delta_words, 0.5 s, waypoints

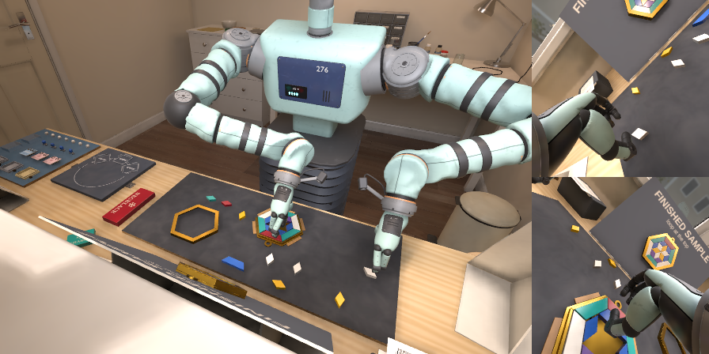R 38 508 472, -6 99 -14, -40 -15 -90, 15, tips 14 20 91, 14 59 92, 6 36 62. L 237 489 369, -1 100 -3, 38 4 92, 16, tips 14 -20 91, 14 -59 92, 5 -37 62. Base. Camera 543, 1 59 81, 100 -1 0

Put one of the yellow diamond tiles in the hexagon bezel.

R left 6 up 25 near 101 tipaway 5 ccw 16 tipright 2t500500500i499500500m500500499 L right 0 open 1t500500500i500500500m500500500 B500500500
